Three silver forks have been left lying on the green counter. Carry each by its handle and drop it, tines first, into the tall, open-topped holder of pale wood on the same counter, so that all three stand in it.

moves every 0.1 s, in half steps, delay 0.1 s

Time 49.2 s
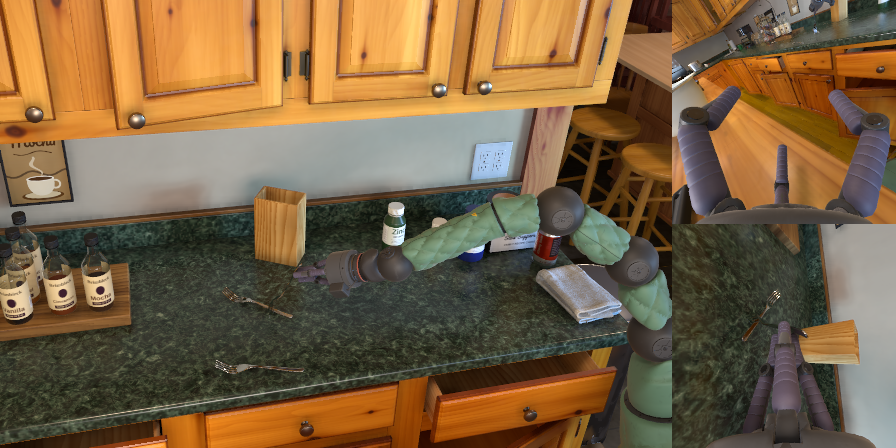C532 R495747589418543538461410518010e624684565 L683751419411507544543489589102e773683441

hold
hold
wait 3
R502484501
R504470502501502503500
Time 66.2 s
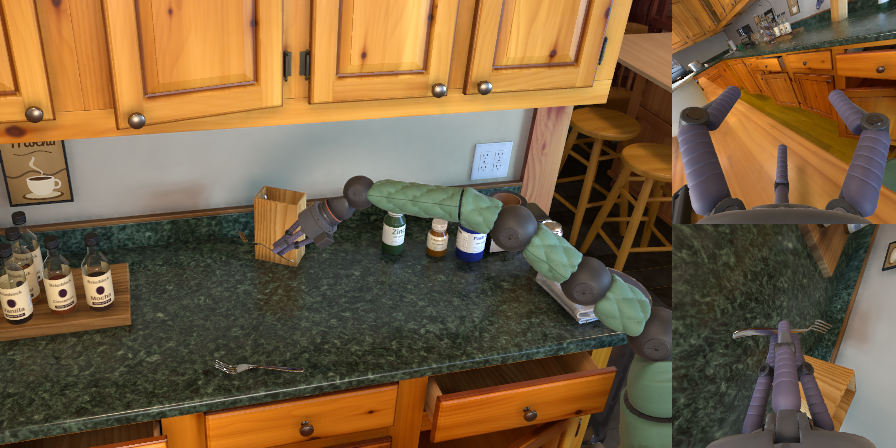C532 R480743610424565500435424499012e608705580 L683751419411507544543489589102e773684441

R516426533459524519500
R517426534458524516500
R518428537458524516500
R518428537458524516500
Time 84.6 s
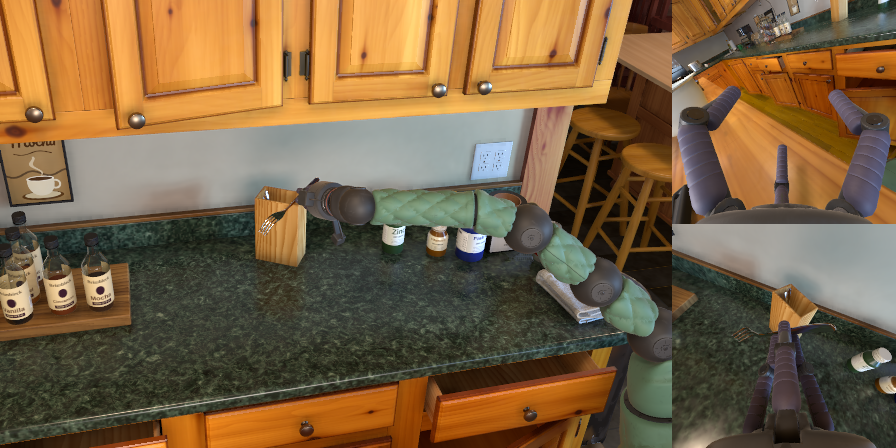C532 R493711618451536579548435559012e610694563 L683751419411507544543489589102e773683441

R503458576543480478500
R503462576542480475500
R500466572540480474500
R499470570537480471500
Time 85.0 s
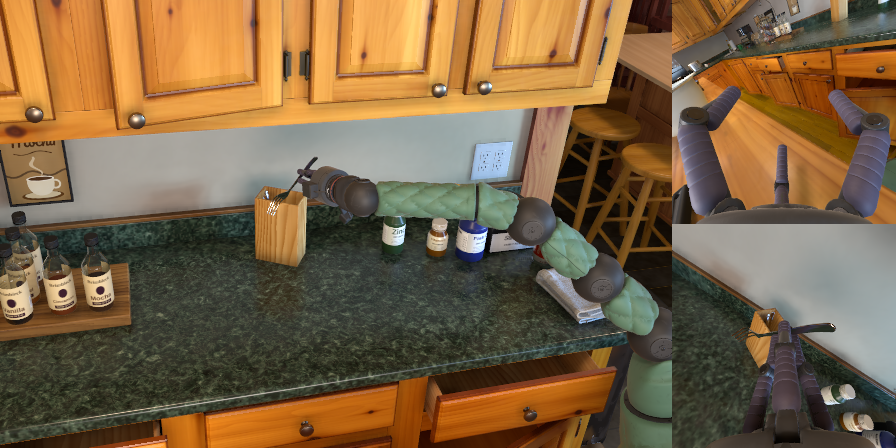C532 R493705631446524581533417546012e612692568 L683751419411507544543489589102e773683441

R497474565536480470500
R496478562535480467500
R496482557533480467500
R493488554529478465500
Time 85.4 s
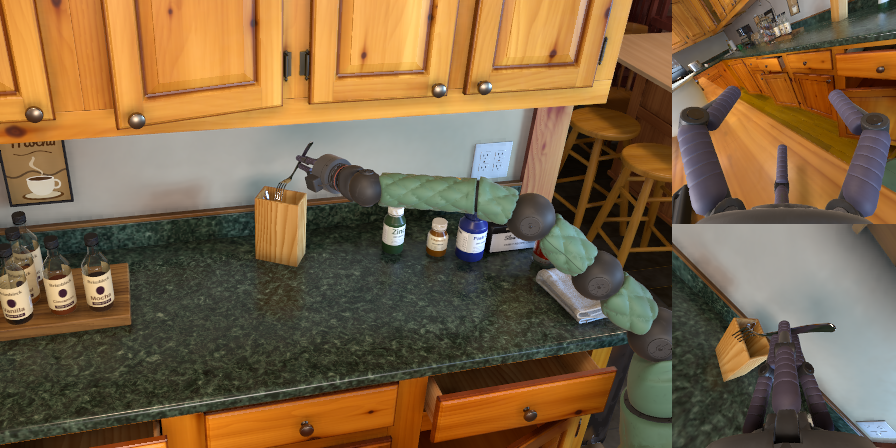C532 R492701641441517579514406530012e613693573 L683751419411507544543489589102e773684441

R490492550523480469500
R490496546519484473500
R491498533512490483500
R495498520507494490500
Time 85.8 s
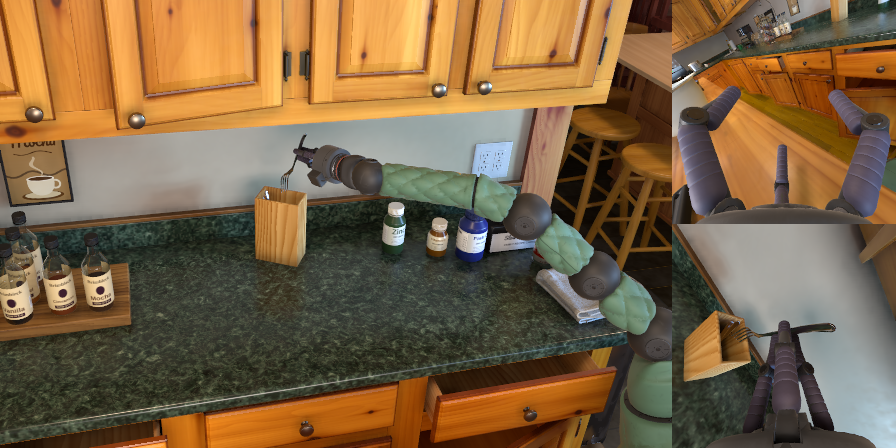C532 R490700650436517575493402517012e613696577 L683751419411507544543489589102e773684441

hold
hold
hold
hold
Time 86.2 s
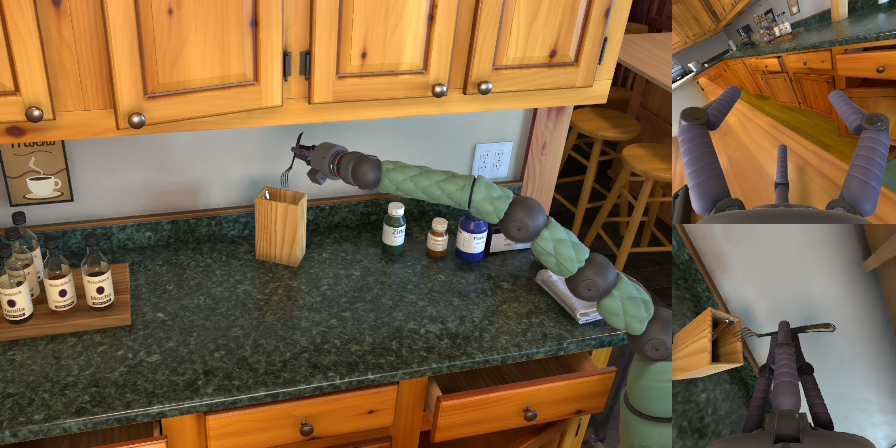C532 R489700652434518573488402513012e611698579 L683751419411507544543489589102e773684441

hold
R504496502
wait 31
R510510498503500499500
R513526495
R510554498498500495500
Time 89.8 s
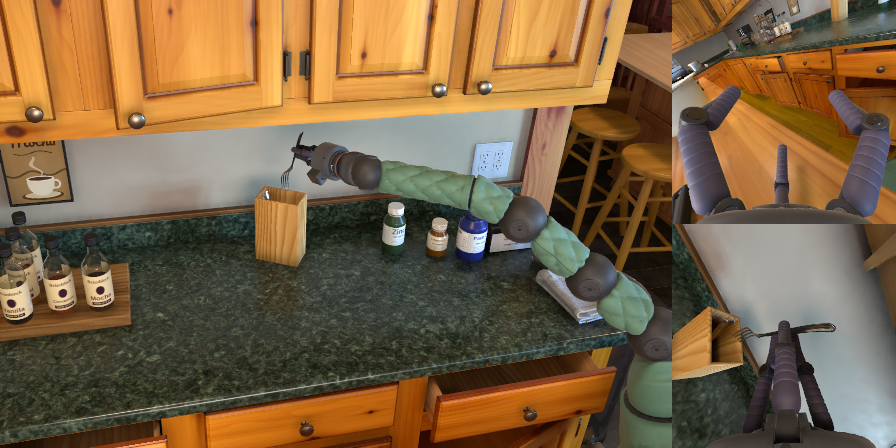C532 R490701652435518574488402513012e612698579 L683751419411507544543489589102e773684441

R502576505493500490500
R493590515488500488500
R487598518486500487500
R487594518486500487500
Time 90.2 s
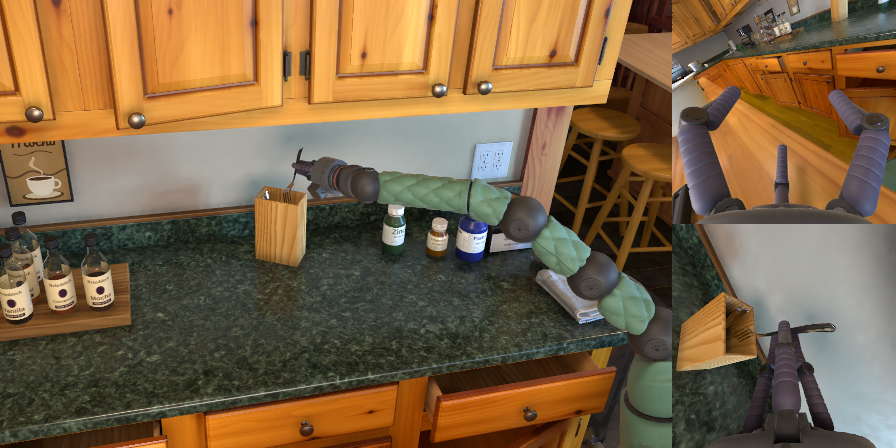C532 R489714653436523573483403517012e612698579 L683751419411507544543489589102e773684441

R489588515486500487500
R494570513489500491500
R496548509492500494500
R499526506495500496500
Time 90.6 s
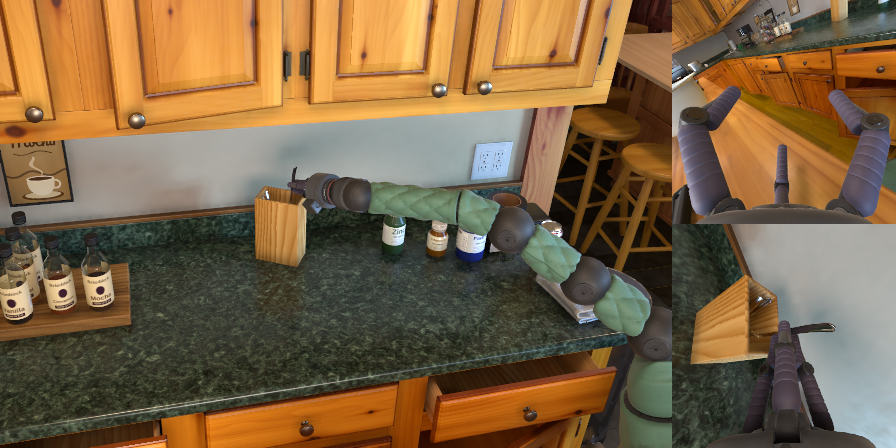C532 R487728655437533571477406523012e608706581 L683751419411507544543489589102e773684441

hold
hold
hold
hold
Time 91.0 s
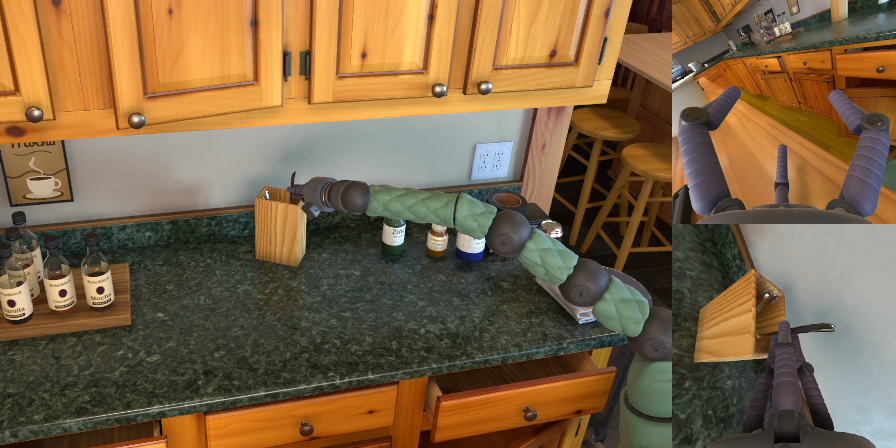C532 R487730656438535570475406525012e606709582 L683751419411507544543489589102e773684441

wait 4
R504496502499500502516
hold
hold
R504496500500500500500
hold
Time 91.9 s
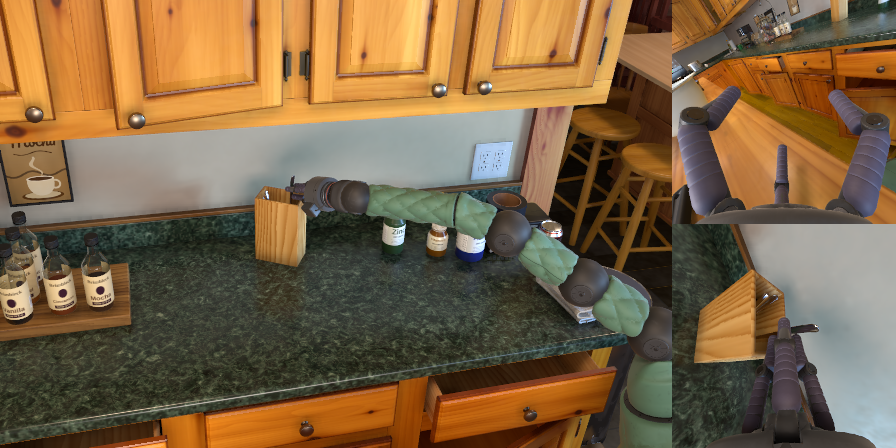C532 R487730656438535570476406525026e606709582 L683751419411507544543489589102e773684441

R504496500
hold
hold
hold
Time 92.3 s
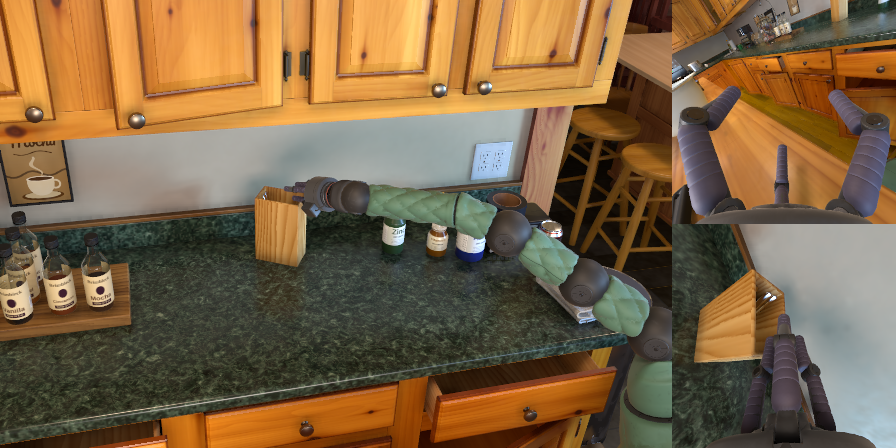C532 R487730656438535570476406525028e606709582 L683751419411507544543489589102e773684441

R510490492
R520482480
R532470458
R545460439500500500515
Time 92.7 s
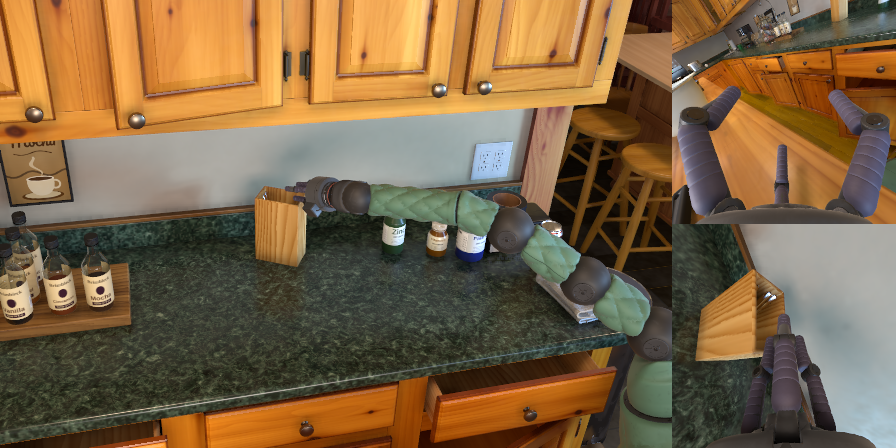C532 R488729654438535570476406525028e607707581 L683751419411507544543489589102e773684441

R553456417
R557456403500500500529
R554462400
R550470404498500499540
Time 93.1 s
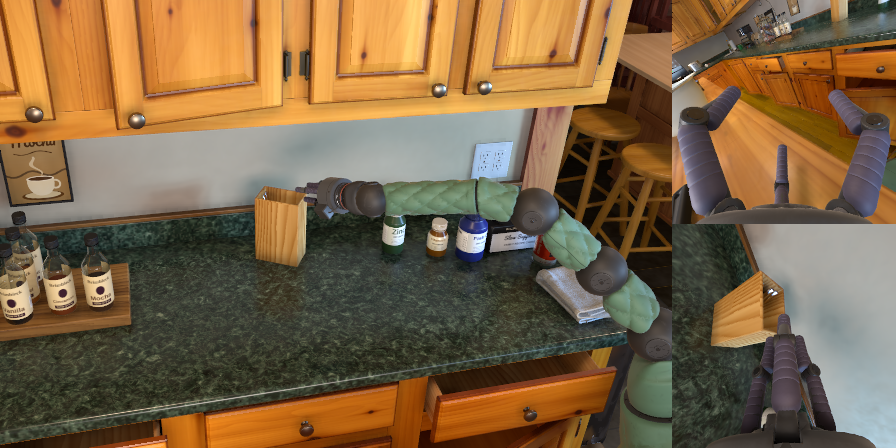C532 R496723641438534570476406524030e616691576 L684751419411507544543489589102e773684441

R539482423498500499536
R530488443
R520496465
R514496480
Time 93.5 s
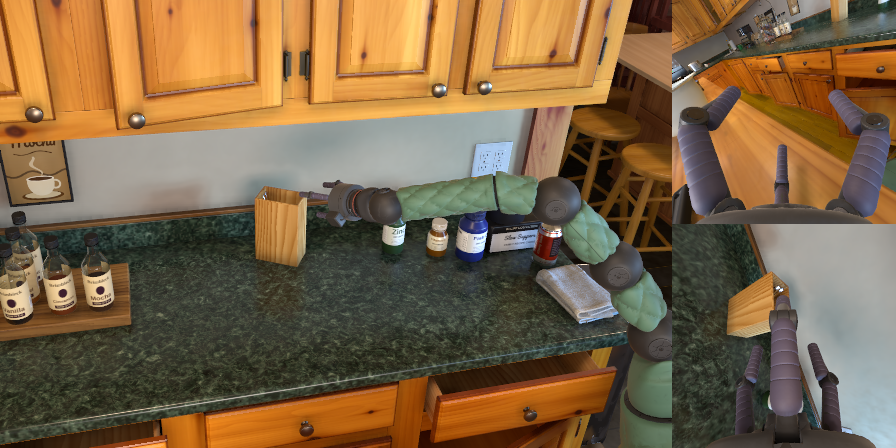C532 R501720629438535570476406525071e623682571 L683751419411507544543489589102e773684441

hold
hold
hold
hold
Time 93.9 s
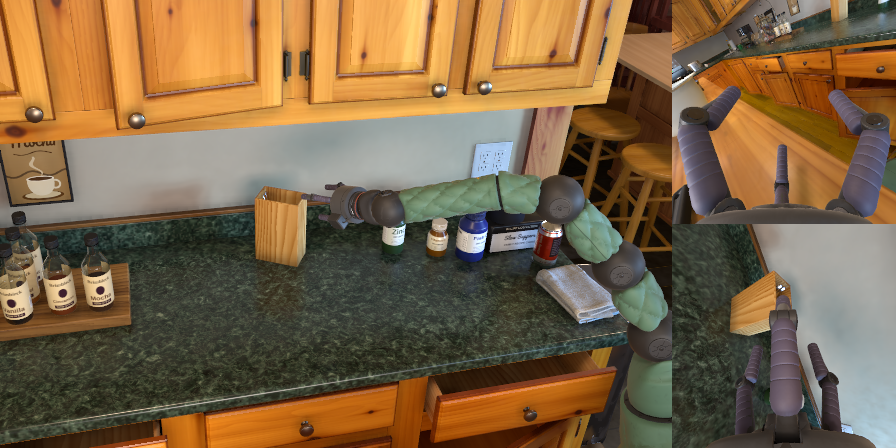C532 R502720627438535570476406525071e625680570 L683751419411507544543489589102e773683441

hold
hold
hold
hold
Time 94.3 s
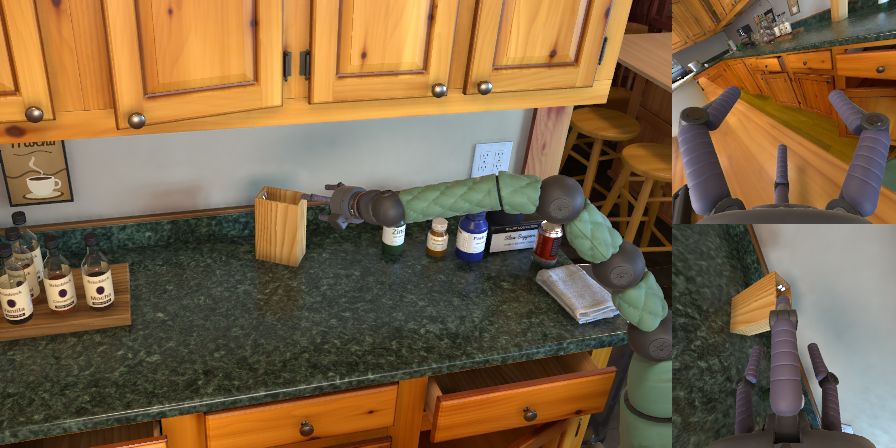C532 R502720627438535570476406525071e625680570 L683751419411507544543489589102e773683441

hold
hold
hold
hold
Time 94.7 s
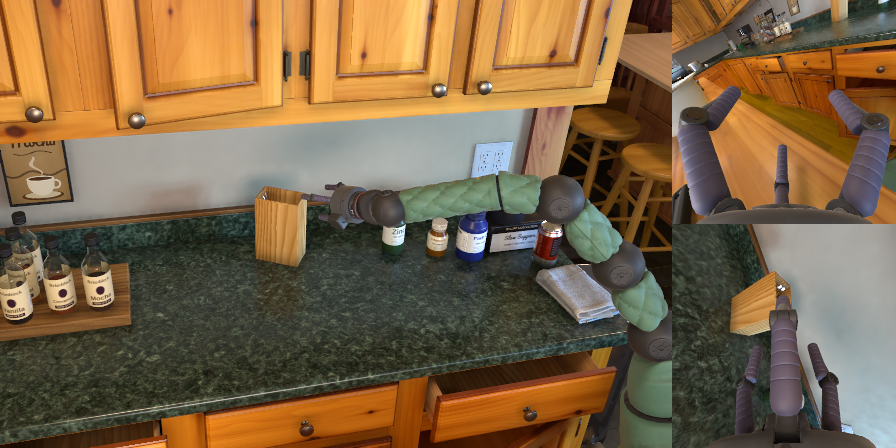C532 R502720627438535570476406525071e625680570 L683751419411507544543489589102e773683441

done
